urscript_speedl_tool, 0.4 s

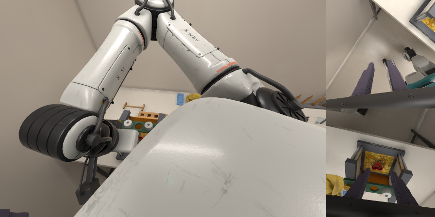R -120 362 174, 2 93 38, -100 0 6, 57. L -285 290 -25, 0 100 0, 80 0 60, 35. Base. Head -57 46. Camera 558, 0 72 69, 100 0 0

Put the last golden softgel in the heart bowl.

speedl(in_tool([-0.083, -0.010, -0.142, 0.00, 0.62, -0.01]), a=5) # right
rq_move(116) # right
speedl(in_tool([0.000, 0.000, 0.000, 0.00, 0.00, 0.00]), a=5) # left
rq_move(186) # left
set_base([0.000, 0.000, 0.000])
set_head([0.00, 0.00])
